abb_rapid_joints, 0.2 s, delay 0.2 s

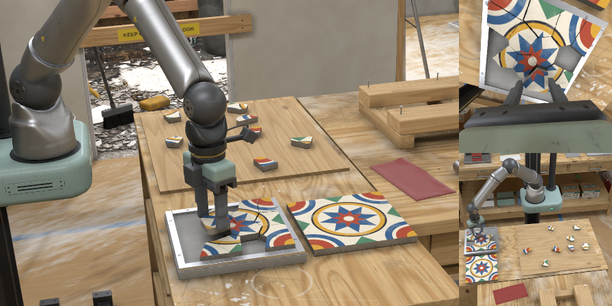R joints 44 39 -14 93 11 50 -87, 365 -456 69, 0 0 -100, 40 -91 0, 53. Torso joints 536. Base. Camera 200 -1729 723, 15 91 -38, 98 -18 -5
MoveAbsJ [44.5,39.0,-14.1,93.0,11.5,49.5,-86.9], vmax, fine, tool0;
g_MoveTo 53.2;
Set_torso [536.5];
Set_base [0.0,0.0,0.0];

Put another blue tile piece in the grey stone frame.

MoveAbsJ [44.5,39.5,-14.0,93.2,11.6,48.8,-86.9], vmax, fine, tool0;
g_MoveTo 41.4;
Set_base [0.0,-0.1,0.0];
